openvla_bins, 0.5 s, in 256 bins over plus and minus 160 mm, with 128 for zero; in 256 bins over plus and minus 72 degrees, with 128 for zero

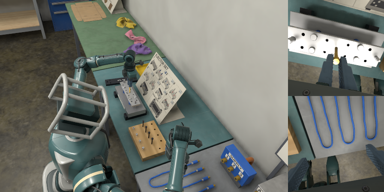R 130 294 1003, -5 73 69, 40 64 -66, 110. L -91 -76 1473, -5 73 68, 38 64 -66, 12. Base. Camera 1140, 5 -73 -68

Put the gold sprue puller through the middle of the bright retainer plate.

128 128 128 128 128 128 255 126 157 155 128 128 128 0 128 128 128
